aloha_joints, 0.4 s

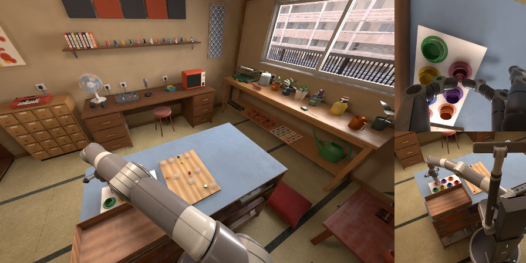R joints -47 70 -13 43 -10 81 -11, 620 506 70, 0 0 -100, 91 42 0, 8, tips 0 -18 158, 30 111 167, 0 14 160, -30 111 168. Torso joints 791. Base. Camera 24 135 853, 77 -20 -61, -25 -97 0
[-0.819, 1.216, -0.229, 0.748, -0.175, 1.414, -0.189, 0.05, 0.000, -0.018, 0.158, 0.030, 0.111, 0.167, 0.000, 0.014, 0.160, -0.030, 0.111, 0.168, 0.791, 0.000, 0.000, 0.000]

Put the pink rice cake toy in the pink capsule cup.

[-0.818, 1.218, -0.227, 0.748, -0.172, 1.408, -0.189, 0.00, 0.000, -0.016, 0.156, 0.030, 0.111, 0.168, 0.000, 0.010, 0.158, -0.030, 0.110, 0.168, 0.791, 0.000, 0.000, 0.000]
